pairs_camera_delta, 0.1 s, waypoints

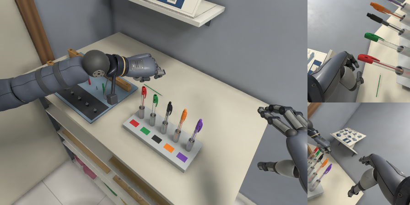R 231 76 385, -10 -7 99, 1 -100 -6, 96, tips 15 -12 123, 21 106 124, 4 106 125, -13 107 122, -28 104 102. L -3 -87 657, 26 14 95, -95 23 23, 4, tips 17 -33 106, 18 -61 108, 7 -44 74, -10 -40 66, -21 -40 59. Base. Camera 553, 8 -68 -72

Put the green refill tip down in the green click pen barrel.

R: position x=+0 y=+0 z=+0 rotation rx=+0.8 ry=-0.1 rz=+0.0 thumb thumb_x=+0 thumb_y=+0 thumb_z=+0 index index_x=+0 index_y=+0 index_z=+0 middle middle_x=+0 middle_y=+0 middle_z=+0 ring ring_x=+0 ring_y=+0 ring_z=+0 little little_x=+0 little_y=+0 little_z=+0 | L: position x=-4 y=-6 z=+36 rotation rx=-12.6 ry=-9.1 rz=-8.1 grip=-1 thumb thumb_x=+0 thumb_y=+0 thumb_z=+0 index index_x=+0 index_y=+1 index_z=+0 middle middle_x=+0 middle_y=+0 middle_z=+0 little little_x=+0 little_y=+0 little_z=+0 | base forward=+0 left=+0 turn_left=+0.0
